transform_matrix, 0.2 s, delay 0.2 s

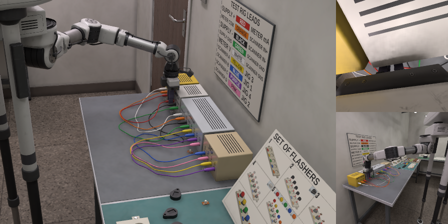R 822 0 46, 1 0 -100, -35 -94 0, 10. Base. Camera -253 -1430 946, 53 71 -47, 82 -58 5
matrix: 0.938 -0.346 0.012 0.822 -0.346 -0.938 -0.004 0.000 0.012 0.000 -1.000 0.046; gripper: 0.010
base: 0.000 0.000 0.000

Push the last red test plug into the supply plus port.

matrix: 0.938 -0.346 0.015 0.821 -0.346 -0.938 -0.004 0.000 0.015 -0.001 -1.000 0.046; gripper: 0.025
